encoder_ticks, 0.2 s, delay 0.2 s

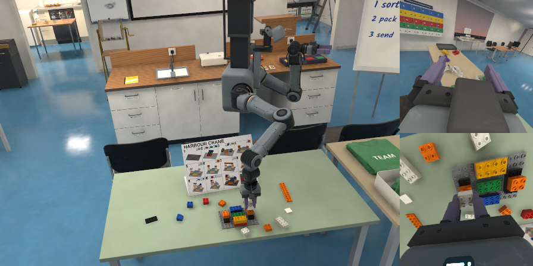R joints 92 34 110 92 69 1 31, 175 -697 839, 0 0 -100, -92 -39 0, 30. L joints 57 2 -18 132 4 -96 13, 518 127 1421, 99 -15 2, -15 -99 3, 94. Torso joints 386. Base. Camera 351 -1975 2014, -27 82 -50, 96 28 -6
3095,2440,3299,3090,2829,2062,2401,30,2695,2073,1847,3548,2098,954,2197,94,386,0,0,2048

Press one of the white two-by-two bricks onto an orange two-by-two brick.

3083,2445,3319,3084,2816,2048,2403,0,2695,2073,1847,3548,2098,954,2197,94,386,0,0,2048
